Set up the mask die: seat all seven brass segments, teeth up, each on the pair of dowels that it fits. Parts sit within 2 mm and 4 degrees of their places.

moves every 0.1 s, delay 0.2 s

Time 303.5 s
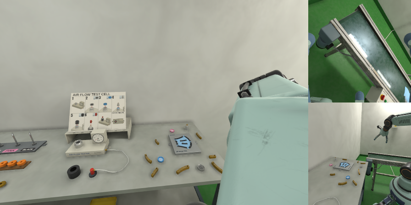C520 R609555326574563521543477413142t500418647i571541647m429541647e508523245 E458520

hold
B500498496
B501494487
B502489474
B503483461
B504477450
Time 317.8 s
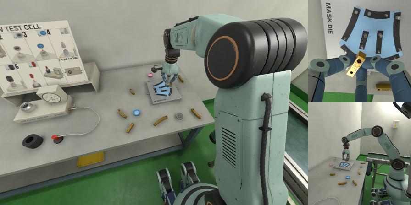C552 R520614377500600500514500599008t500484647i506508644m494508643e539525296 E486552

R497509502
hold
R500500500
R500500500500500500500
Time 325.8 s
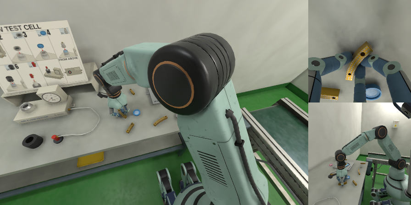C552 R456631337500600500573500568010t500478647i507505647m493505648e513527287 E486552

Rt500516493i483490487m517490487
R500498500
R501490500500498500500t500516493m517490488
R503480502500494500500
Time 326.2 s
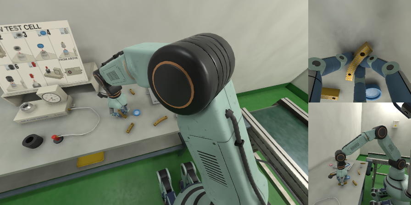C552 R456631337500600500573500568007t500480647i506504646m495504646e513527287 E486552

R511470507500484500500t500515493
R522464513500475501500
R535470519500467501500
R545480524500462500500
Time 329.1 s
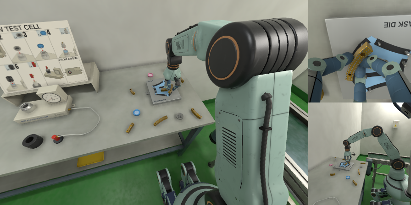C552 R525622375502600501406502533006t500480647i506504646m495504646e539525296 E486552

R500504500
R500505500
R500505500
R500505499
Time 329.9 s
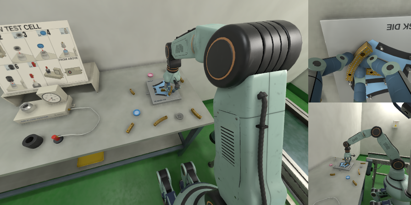C552 R525626375502600501406502533006t500480646i506504646m495504646e539526297 E486552

R500500500m516490488
Rt500510495i491494492m509494492
Rt500502498i504502498m496502498
Rt500497500i513507500m486507500
Rt500496501i514507502m486507502
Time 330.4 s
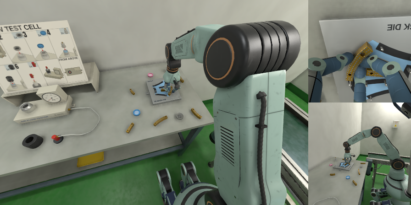C552 R525627375502600501406502533007t500480646i506504646m494505646e539526298 E486552

Ri513506502m486506502
Rt500498500i506503501m494503501
R500500500m498501500
hold
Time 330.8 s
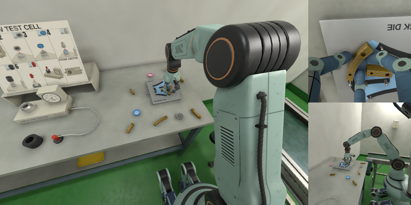C552 R525626375502600501406502533030t500477647i519511646m480512647e539526298 E486552

Ri502501501
Rt500501500
hold
R501500500
R501499500
R500498499t500494500i506503500m496502500
R500491500
R501483502500499500500i503502500m496502500
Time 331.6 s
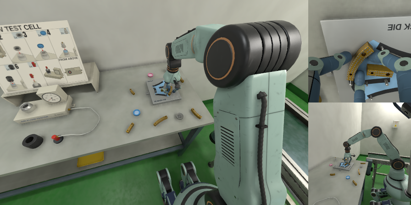C552 R525626375502600501406502533032t500477646i521512647m479512647e539526297 E486552

R506476509500494500500
R513474519500488500500
R521482533499483501500
R526493542499479501500
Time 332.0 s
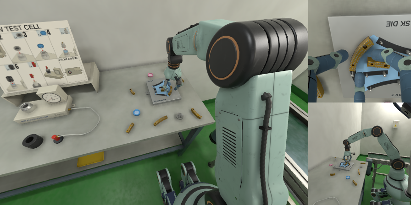C552 R526619377502600501404502529042t500471646i526515647m475514647e540525296 E486552

R529500547499477501500
R529503546500478500500
R527510541500480500500i500499500
R522517533500483501500
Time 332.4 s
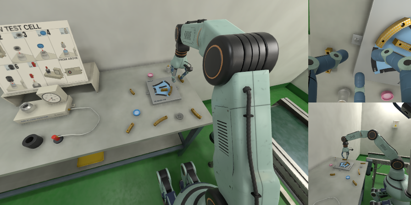C552 R537614393501600500400501500043t500471646i526515647m475514647e543536308 E486552

R513520521500488501500
R507519511501493500500
R502512504
hold
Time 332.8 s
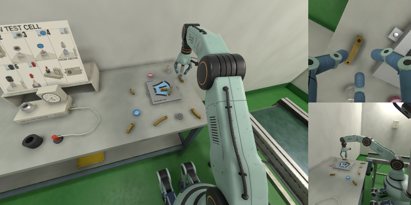C552 R546620407500600499403499474042t500471646i526514647m475514647e548554321 E486552

R500500500500500500500
hold
hold
R498507499500498500500
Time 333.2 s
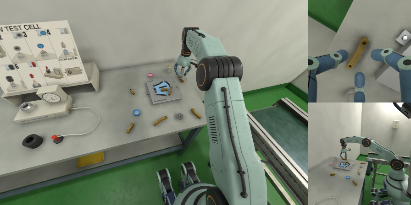C552 R547623408500600500404500472042t500471646i526514647m475514647e548555322 E486552

R497514499500497500500t500505500i495497500m504498500
R498516500
R500515500m504498500
R500510500t500503499i494497498m505497498
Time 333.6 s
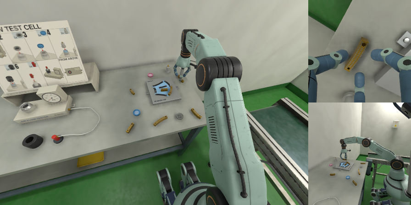C552 R546626408500600500405500470041t500472646i525514647m475514647e548555322 E486552

Rt500500501i498500499m501500500
Rt500501500i500501500m500500501
Rm499500501
Rt500505500i497498501m504498500
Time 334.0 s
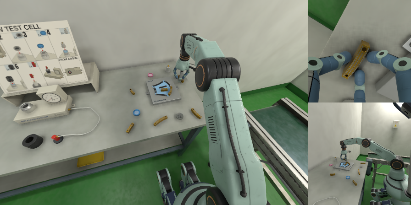C552 R546631408500600500405500469030t500476647i519511646m480512646e548556322 E486552

Rm505497500
Rt500505500i496497500
Rt500500499i495497500m504497500
Rt500499500i495497500m505497500
Ri495497500m505497500
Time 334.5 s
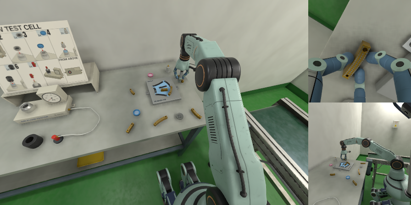C552 R546631408500600500405500469022t500481647i516510647m483510647e548556322 E486552

Ri494497499m505497499
Ri494497499m505497499
Ri495497500m505497500
Rt500503499i497498499m503498499
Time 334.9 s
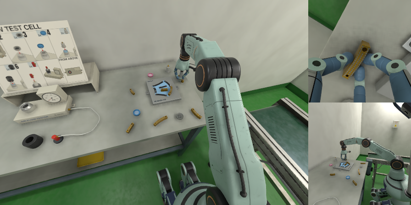C552 R546631408500600500405500469015t500480647i511507647m488507647e548556322 E486552

Rt500509496i492494494m508495495
Rt500515493i487491489m513492490
R500498499t500515493i487490490m513491490
R500489499500503500500t500515493
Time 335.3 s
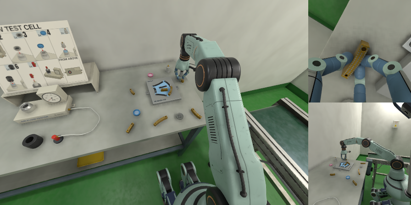C552 R546631408500600500405500469009t500480647i507505646m492505646e548556322 E486552

R498479498500509499500t500515493
R492471492500521499500m511491492
R486467485500532500500
R480472478500538500500
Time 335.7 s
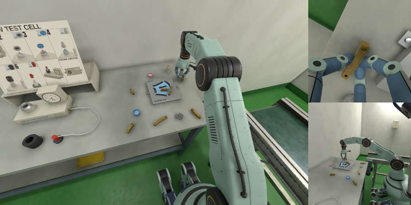C552 R546626408500600500403500476006t500481646i506504645m494504645e547554321 E486552

R475479473500541500500
R474489471500542500500i489489492m511490492
R474494470500543500500
R474498471500542500500
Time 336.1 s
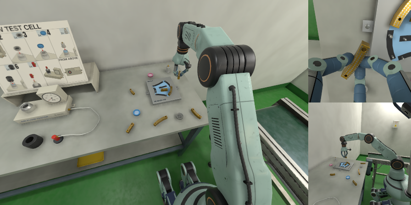C552 R538615399500600500404500529006t500481646i506504645m494504645e544542313 E486552

R474499472500542500500
R473499471499543500500
R473500470499542500500
R473505470500541500500i490489491m510490492
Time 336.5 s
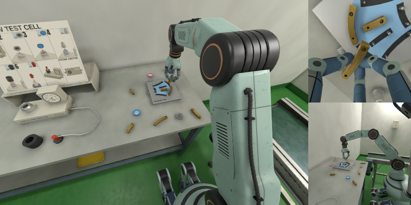C552 R526613386500600501442499581006t500481646i506504645m494504645e540530302 E486552

R475509472500536501500
R482514480500527501500
R490517489500517500500
R497511496499508500500
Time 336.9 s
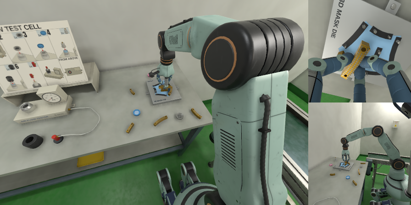C552 R514615373500600501498499600006t500481646i505504645m494504645e536524294 E486552

R499504499i491488492m509489493
hold
hold
R500503501498499500500
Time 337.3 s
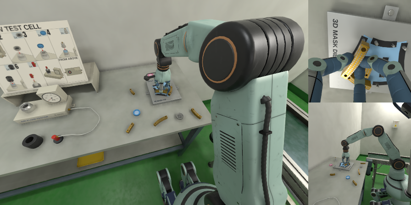C552 R511621370500600500514500599006t500481646i506504645m494504645e535524294 E486552

R500506501495499501500
R500506501496499501500
R500505501
R500504500
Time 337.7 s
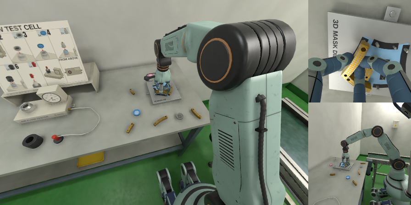C552 R511622371499600497513503599006t500481646i506504645m494504645e535526296 E486552

R500504500t500516492i492488493m508489493
R500505500
R500506500
R500505500
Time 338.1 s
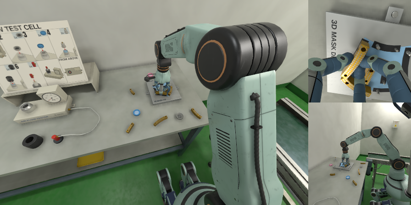C552 R511624371499600495512505599006t500481646i506504645m493503645e535527297 E486552

R500504499
R500503499
hold
hold
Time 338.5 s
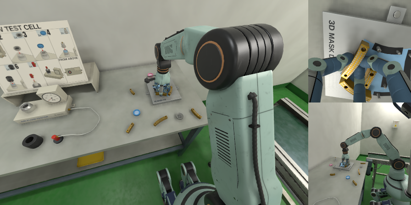C552 R511626371499600495512505599006t500481646i506504645m493504645e535528298 E486552

Rt500508497i496494497m504494497
Rt500499500i499500500m501500500
Rt500498500i502501500m498501500
Rt500496500i504502500m496502500
Rt500496500i504501500m496501500
Ri504501500
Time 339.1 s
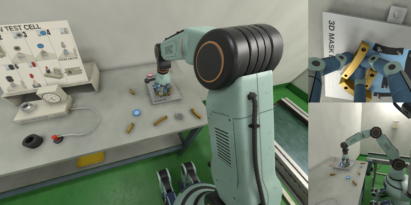C552 R511627371499600495512505599010t500479647i507506646m492505646e535528298 E486552

Rt500502500m497501500
Rt500504500i503500500
Rm497500500
R500499500m499500500
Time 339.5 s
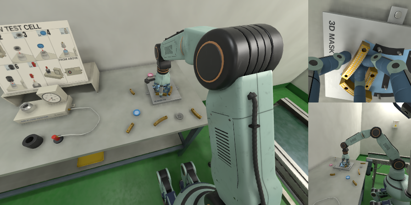C552 R511627371499600495512505599016t500477647i510507645m489507645e535528298 E486552

hold
Rm501500500
Ri499500500
R500499500
R500494500t500492500i512507501m488507501
R500486500i513507501
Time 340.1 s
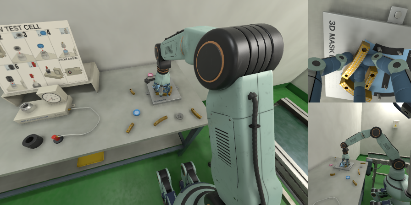C552 R511626370499600495512505599016t500479647i512507645m488507645e535528298 E486552

R497477502500507500500m489506501
R492469506500519499500
R484468512500529499500t500499500i503501500
R477473519500535500500m499501500
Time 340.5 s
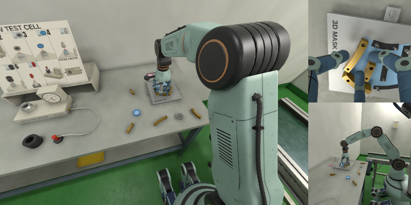C552 R511620371499600496517505598037t500472647i522513646m478513646e535526296 E486552

R473482523500536500500
R470490525500534500500
R473500522500528500500
R481510515500518500500
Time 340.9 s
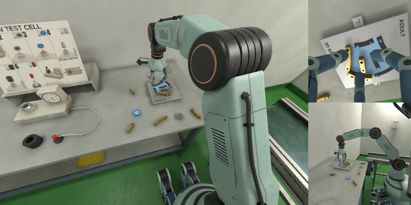C552 R501609378497600496561505579042t500471647i525514646m475514646e532530300 E486552

R490511508501509500500
R497505503501504500500
R500501501
hold
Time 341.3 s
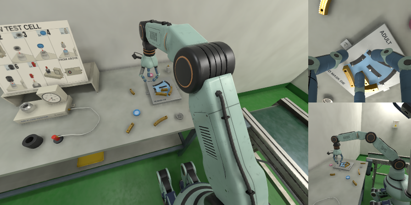C552 R493611385497600497582504557042t500471647i525514646m475514646e527539307 E486552

hold
B500502500
B500507500
B500514499
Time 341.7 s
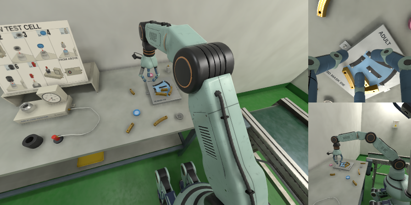C552 R493611386496600498582504557042t500471647i525514646m475514646e526539307 E486552

B499522499
B499527499
B499530498
B500532498
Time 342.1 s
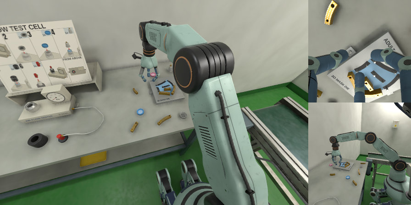C552 R493611386496600498582504557042t500471647i525514646m475514646e528539307 E486552

B500532498
B499530499
B499527499
B499521499
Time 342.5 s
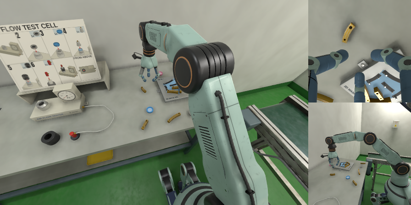C552 R493611386496600498582504557042t500471647i525514646m475514646e529539307 E486552

B500514499
B500507499
hold
hold
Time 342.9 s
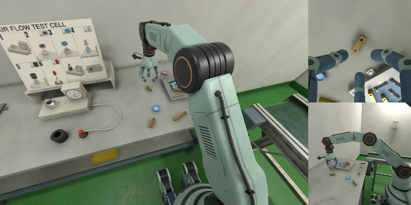C552 R493611386497600498582504557042t500471647i525514646m475514646e527539307 E486552

R502506500 B500500500
R502513500501500499500
R502520500501500498500
R502523500502500498500
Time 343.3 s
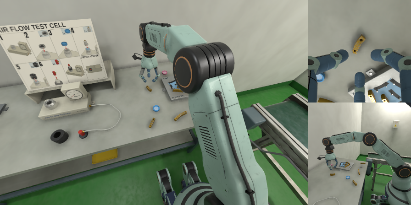C552 R493613386497600498582504557042t500471647i525514646m475514646e527539307 E486552

R501522500502500498500
R500516499
R500509499
R500503500
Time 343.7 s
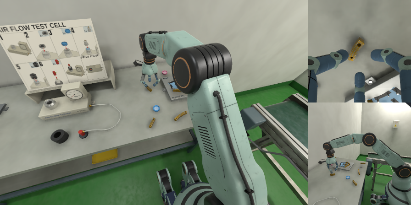C552 R494622386500600500582500557042t500471647i525514646m475514646e526540307 E486552

hold
hold
R498507500500498500500
R497514500500497499500t500505500i496498500m504498500
R498516500
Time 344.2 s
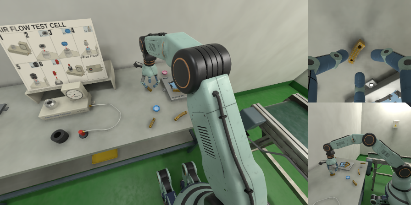C552 R494624386500600500582500557042t500471647i525514646m475514646e526540308 E486552

R499515500500499500500i496498500m504498500
R500509500t500503499i497498499m503498499
Rt500507498i492495497m508495497
Rt500501500i499500500m500499500
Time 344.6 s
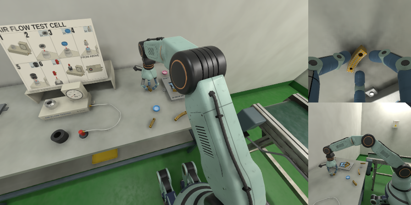C552 R493630386500600500581500559034t500476647i522512646m479513646e525542309 E486552

R500500500t500498501i501501501m498501501
Rt500497501
hold
R501500500
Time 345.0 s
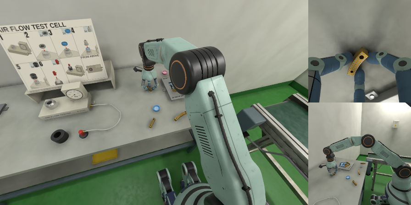C552 R493631386500600500580500559027t500478646i519511646m481511646e525542309 E486552

Rt500505500i496498500m504498500
R501499501500499500500
Rt500505500m504498500
R500500500t500505500i496498500m504498500
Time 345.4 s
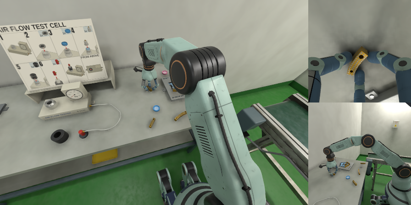C552 R493631386500600500580500560025t500480647i517510646m482510646e525542309 E486552

Rt500500499i496498500m504497500
Rt500499499i496497500m504497500
Ri496497500m504497500
Ri496497500m505497500
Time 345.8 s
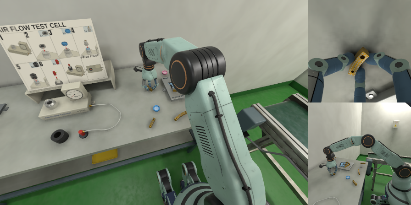C552 R493630386500600500580500560020t500481647i514509647m485509647e525542309 E486552

Ri496497500m505497500
Ri495496500m505496500
Ri495496499m505496499
Ri495496499m506496499
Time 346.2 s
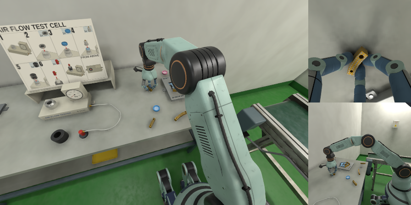C552 R493631386500600500580500560014t500479647i510507647m490507647e525542309 E486552

Rt500503499i496497497m505496497
Rt500509496i490493493m510493493
Rt500514494i484490489m516490488
Rt500515493i483490488m517490487
